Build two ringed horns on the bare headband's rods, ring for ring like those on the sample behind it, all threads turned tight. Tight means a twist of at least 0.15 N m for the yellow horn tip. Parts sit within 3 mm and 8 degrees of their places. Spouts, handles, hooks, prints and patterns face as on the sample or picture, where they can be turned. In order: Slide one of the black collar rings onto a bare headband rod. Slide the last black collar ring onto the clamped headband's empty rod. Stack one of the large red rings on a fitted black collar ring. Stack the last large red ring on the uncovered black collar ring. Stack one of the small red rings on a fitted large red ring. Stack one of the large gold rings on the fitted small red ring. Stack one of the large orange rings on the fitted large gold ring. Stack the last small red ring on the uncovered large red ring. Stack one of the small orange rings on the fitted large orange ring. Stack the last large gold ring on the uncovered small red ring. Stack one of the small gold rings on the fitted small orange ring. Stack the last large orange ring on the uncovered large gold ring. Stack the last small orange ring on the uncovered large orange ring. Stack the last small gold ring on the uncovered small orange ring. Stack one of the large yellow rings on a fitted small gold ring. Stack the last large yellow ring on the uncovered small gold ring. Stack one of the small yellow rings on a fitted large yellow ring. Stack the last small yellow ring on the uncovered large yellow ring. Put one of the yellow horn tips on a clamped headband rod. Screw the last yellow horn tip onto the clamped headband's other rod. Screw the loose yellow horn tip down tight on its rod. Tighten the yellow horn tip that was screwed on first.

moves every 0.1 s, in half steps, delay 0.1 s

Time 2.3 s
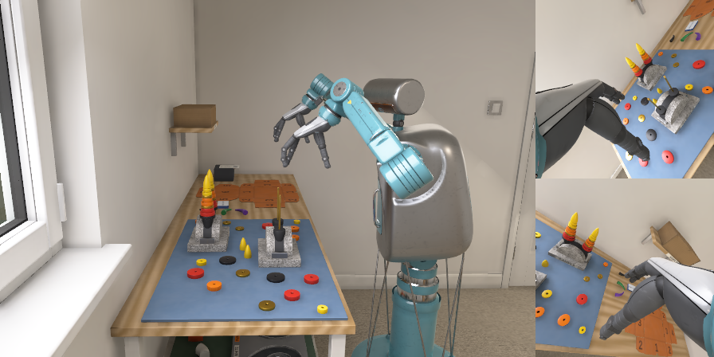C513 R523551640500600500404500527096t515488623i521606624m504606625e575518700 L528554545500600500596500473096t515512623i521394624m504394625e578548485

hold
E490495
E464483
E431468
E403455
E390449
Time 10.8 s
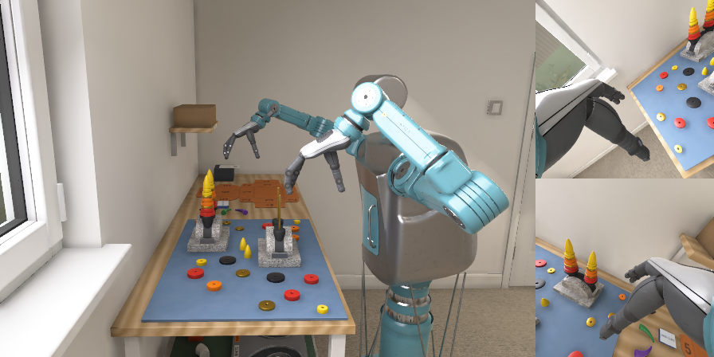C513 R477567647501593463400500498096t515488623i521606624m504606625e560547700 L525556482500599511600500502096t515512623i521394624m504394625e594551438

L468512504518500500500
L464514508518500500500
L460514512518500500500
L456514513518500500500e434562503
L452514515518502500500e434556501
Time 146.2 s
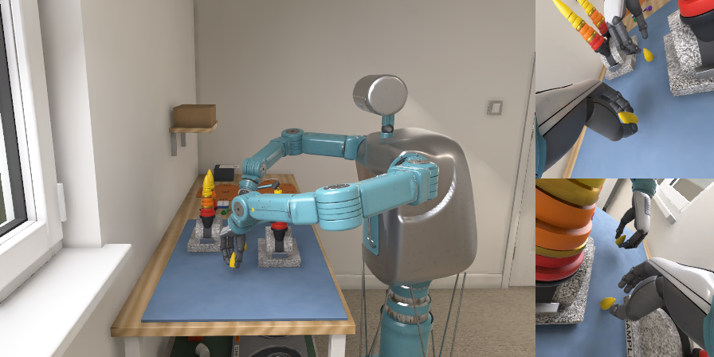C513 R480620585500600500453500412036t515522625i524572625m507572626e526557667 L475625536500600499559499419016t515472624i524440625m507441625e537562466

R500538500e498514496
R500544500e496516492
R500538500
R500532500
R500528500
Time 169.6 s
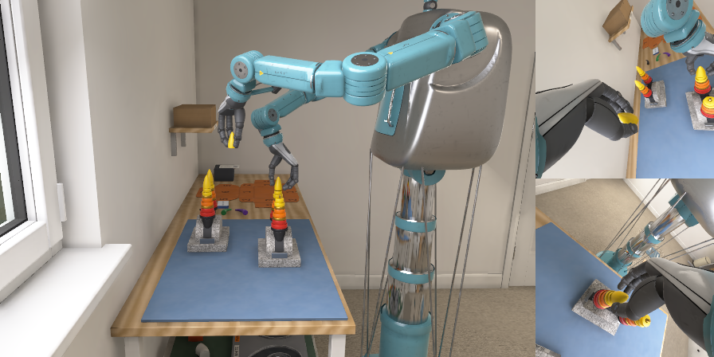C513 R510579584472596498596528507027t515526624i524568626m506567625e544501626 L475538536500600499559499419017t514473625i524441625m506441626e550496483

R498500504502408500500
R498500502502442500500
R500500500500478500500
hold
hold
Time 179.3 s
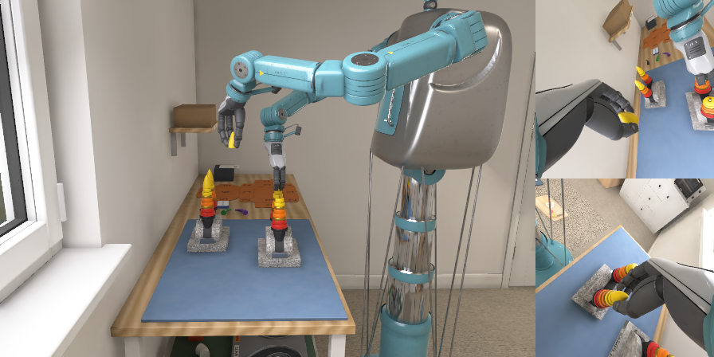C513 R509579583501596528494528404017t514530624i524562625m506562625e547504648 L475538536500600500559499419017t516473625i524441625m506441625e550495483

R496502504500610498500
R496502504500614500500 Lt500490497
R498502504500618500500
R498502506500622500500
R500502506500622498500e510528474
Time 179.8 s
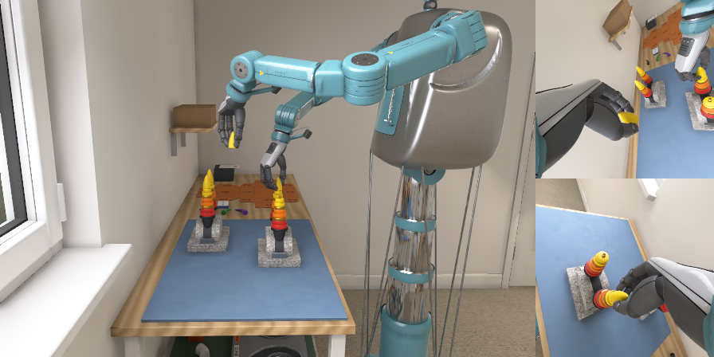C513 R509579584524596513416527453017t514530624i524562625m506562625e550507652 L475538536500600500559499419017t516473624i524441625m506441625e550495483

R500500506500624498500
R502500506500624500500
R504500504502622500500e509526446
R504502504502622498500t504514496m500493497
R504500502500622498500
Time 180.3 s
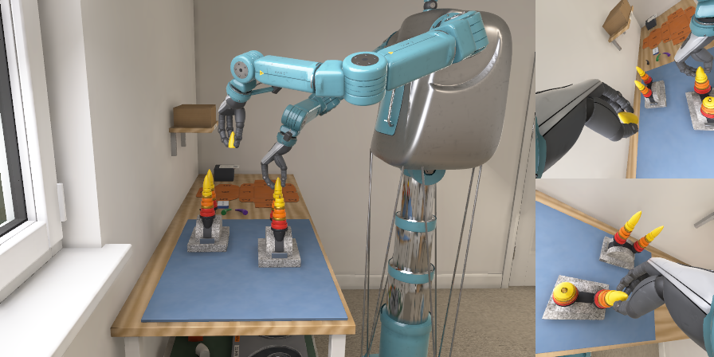C513 R509579584522596484420527553017t514530624i524562625m506562625e553515643 L475538536500600499559499419017t516473624i524441625m506441625e550496483

R506500502500622498500e511514436
R506500500500614498500
R506500500502604498500
R504500498502572498500
R502500500500534500500
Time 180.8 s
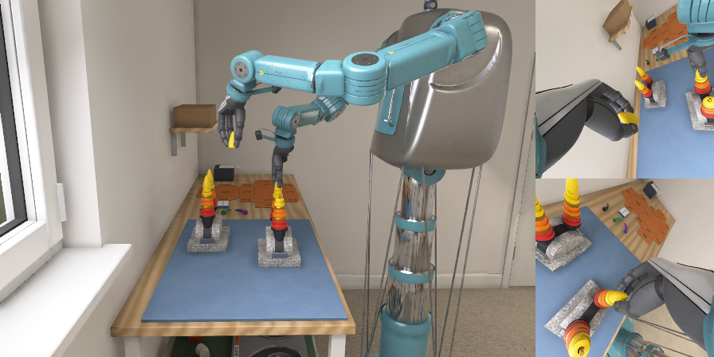C513 R509580585499596472504528596017t514530624i524562625m506562625e556519628 L475537536500600499559499419017t516473624i524441625m506441625e550495483

R500500500500510500500
hold
hold
R500500500500498498500t503510497i499495499m500495498
R500500500500496498500t501503500i500499500m500499500
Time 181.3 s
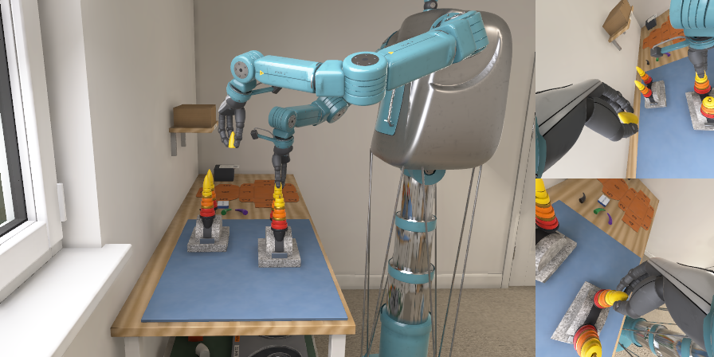C513 R509580584494596473518528594017t514530624i524562625m506562625e556519626 L475538536500600500559499419017t516473624i524441625m506441625e550495483

R498500500500486500500t500499500i500501500m500501500
R498500500500472500500t500499500i500501500m500502500
R496500500500436500500t500498500i500502500m500502500e492494534
R494500500500402500500t500498500i500502500m500503500
R494502500500384500500t500498500i500502500
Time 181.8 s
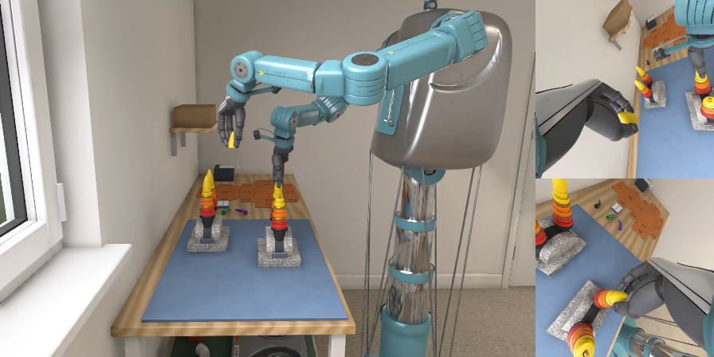C513 R509579584501596472496528596021t514528624i524564625m506564625e555519629 L475538536500600500559499419017t516473624i524441625m506441625e550495483

R494502498500380498500
R496500496500378498500m500502500e485476560
R496498494500378500500t501499500i500501500
R498500494500380500500
R500500494500380500500e489470544
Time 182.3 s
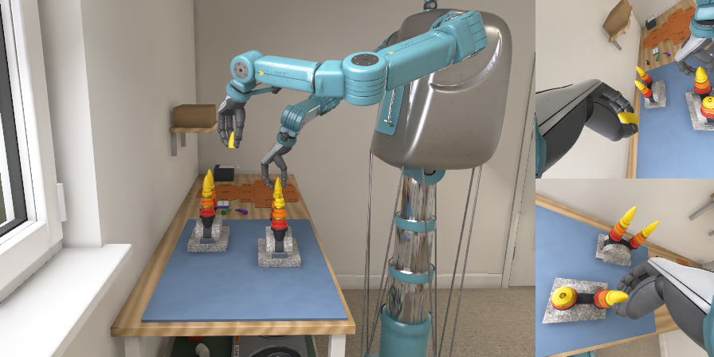C513 R509580584525596488414527542025t514526624i524566625m506567625e552514644 L475538536500600500559499419017t516473624i524441625m506441625e550496483

R500500494500380500500i500501500
R500500492500380500500
R502500494500382498500
R502498496500384500500
R504500496498386500500e482472494
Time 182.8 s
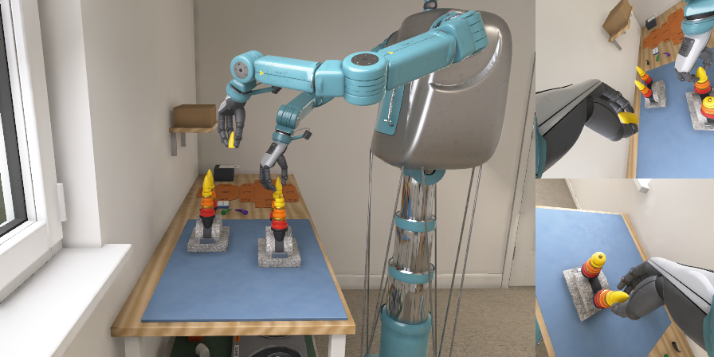C513 R509580584523596516422528445027t515526624i524567625m506568625e549507652 L475538536500600500559499419017t516473624i524441625m506441625e550495483

R506500496500388500500 Lt500490498m500503499
R504498498500390500500
R506500498500386500500
R506500500500382500500
R508500500500380500500
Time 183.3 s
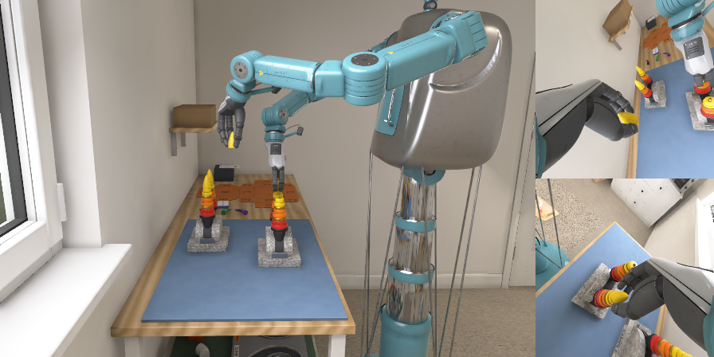C513 R509580583498596528505528404027t515526624i524567625m506568625e546503647 L475538536500600499559499419017t515473624i524441625m506441626e550496483

R506500502500380500500e491492438
R506500504500378500500
R504500506500378500500
R504500506500378500500
R502500506502380502500e497486452
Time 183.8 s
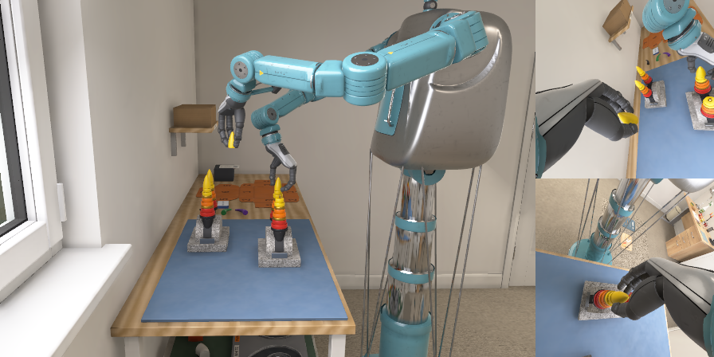C513 R510580584475596511587527459027t515526624i524567625m506568625e544502632 L475538536500600499559499419017t515473624i524441625m506441626e550496483

R500500506502380502500
R498500506500386500500
R498500506500398500500
R498500504500430500500
R498500502500468500500
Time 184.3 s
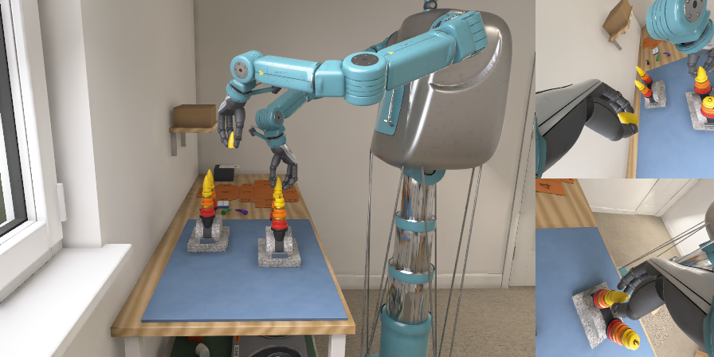C513 R510580584477596485580528553027t515526624i524567625m506568625e544499624 L475538536500600500559499419017t515473624i524441625m506441626e550495483

R500500500500492500500
hold
hold
Rt500504500i500497500m500497500
R498500500500502500500t500505500i500495500m500495500
Rt500505500
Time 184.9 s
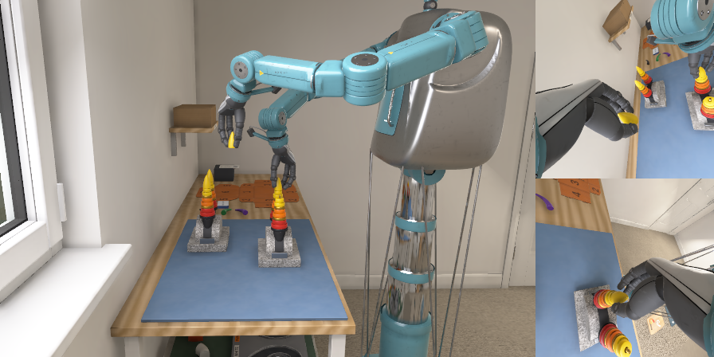C513 R510580584479596482572528564026t515526624i524567625m506567625e544499624 L475538536500600500559499419017t515473624i524441625m506441626e550496483

R500500498500504500500t501500500i500495500m500495500
R502500498500514500500i499497500m500495500
R502500498500532500500t501505499i499498499m500499499
R502500496500566500500t501512497i499497498m500497498
R500500492500600500500t502518495i499494498m500495497
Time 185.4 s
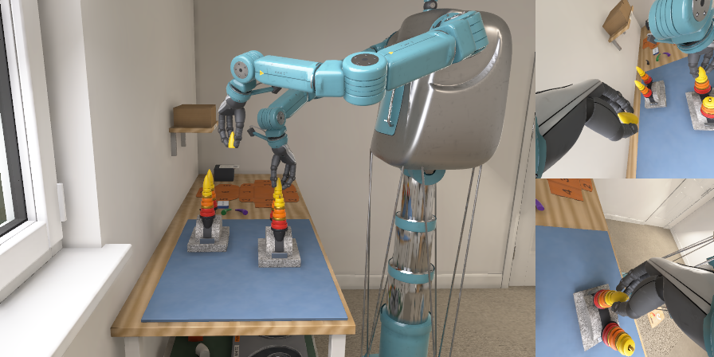C513 R510579584477596484579528555020t515528625i524562626m506562626e544499624 L475538537500600499559499419017t515473624i524441625m506441626e550496483

R502502492500618500500t501514496
R500500492498620500500t501510497i499495499e500508536
R500502494498620500500e497508548
R498500494500620500500t501512497i499495499
R496500494500622500500t501514496i499494498m500494497
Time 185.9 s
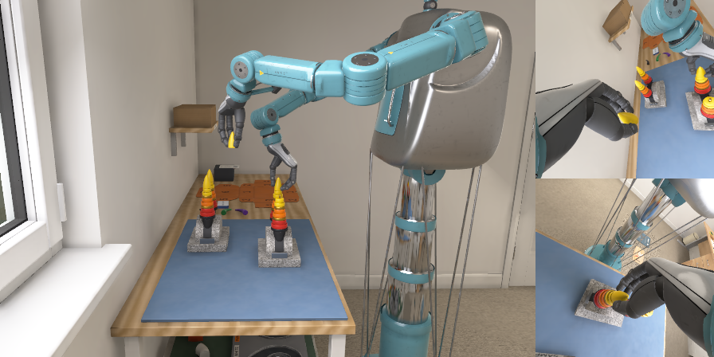C513 R510580584474596510589528464018t515530624i524562625m506563625e545502630 L475538537500600500559499419017t515473624i524441625m506441626e550496483

R494500496500622500500t502516495i498493498m500493497
R494500496500622500500e507504560
R492500498500622500500 Lt502489498
R492500500498618500500
R494500502498616500500e518518538
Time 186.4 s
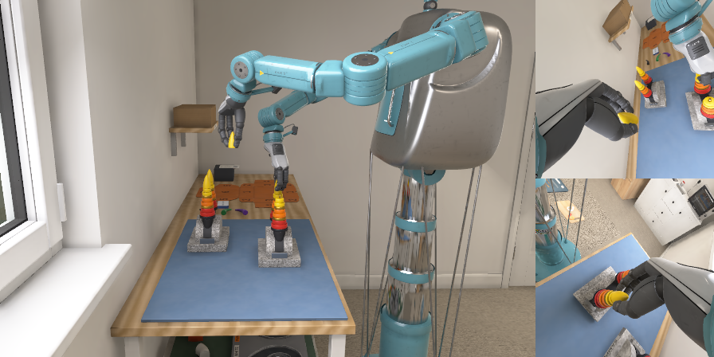C513 R509580583497596528510528405018t514530624i524562625m506563625e546504646 L475538536500600500559499419017t515473624i524441625m506441626e550496483

R494500502500616500500
R494500504500618498500
R496500504500620500500
R496502506500620500500
R498500506500622500500
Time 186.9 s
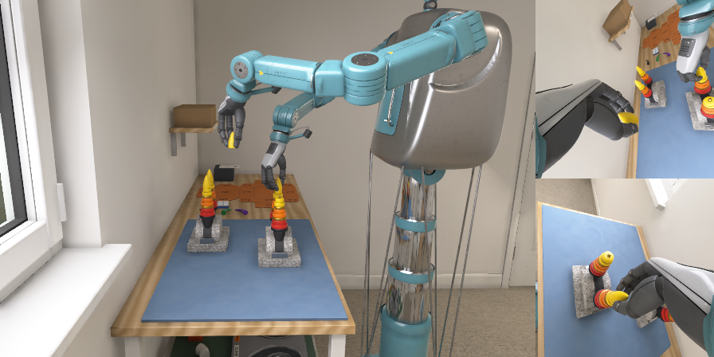C513 R509580584522596516423528443018t514530624i524562625m506563625e551509652 L475538536500600500559499419017t515473625i524441625m506441626e550495483

R498500508500622500500
R500502506500622500500e509528458
R502500506500622500500e503516452
R504500506500622498500
R504500506500622498500
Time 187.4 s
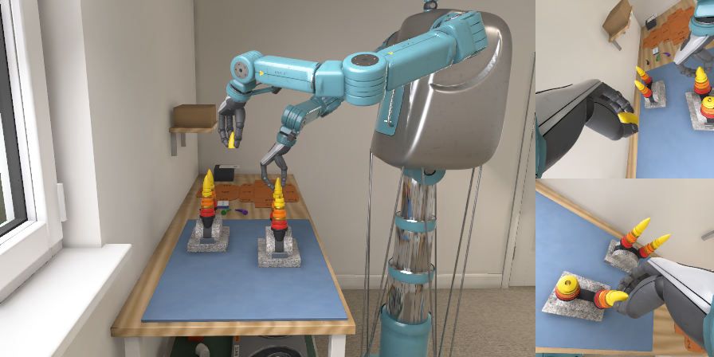C513 R509580584524596488413527542017t514530624i524562625m506563625e554516644 L475538536500600499559499419017t515473625i524441625m506441626e550496483

R506500504500622500500e509514438
R506500502500620500500
R506500502500610500500
R506502500500596500500e503500454
R506500500500564500500
